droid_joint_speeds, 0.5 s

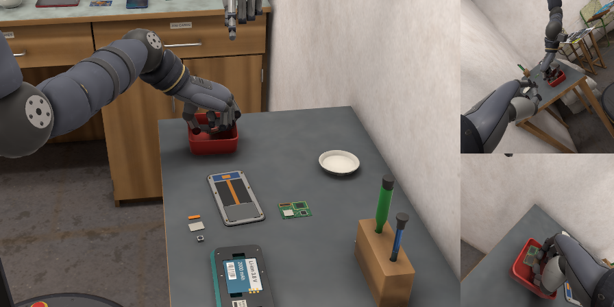R joints 22 8 -76 88 -16 -67 70, 413 82 896, 10 3 -99, 97 23 10, 3, tips 18 33 106, 18 59 106, 7 44 69, -10 41 62, -21 40 56. L joints 54 67 -92 79 -25 54 65, 439 316 997, 5 -34 -94, -14 93 -34, 0, tips 32 -78 94, 29 -110 121, 5 -41 64, -10 -38 59, -22 -37 55. Torso joints 920. Base. Camera 509 -868 1489, -6 83 -56, 100 7 -1

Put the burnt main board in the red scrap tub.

[0.05, 0.03, 0.01, 0.21, 0.08, -0.18, -0.07, 0.95, -0.002, -0.018, 0.006, -0.003, 0.012, 0.007, 0.000, 0.002, -0.004, 0.000, 0.002, -0.001, -0.002, 0.002, -0.003, -0.01, 0.00, 0.00, 0.00, 0.00, 0.00, -0.01, 1.00, 0.000, 0.000, 0.000, 0.000, 0.000, 0.000, 0.000, 0.000, 0.000, 0.000, 0.000, 0.000, 0.000, 0.000, 0.000, 0.002, 0.000, 0.000, 0.000]
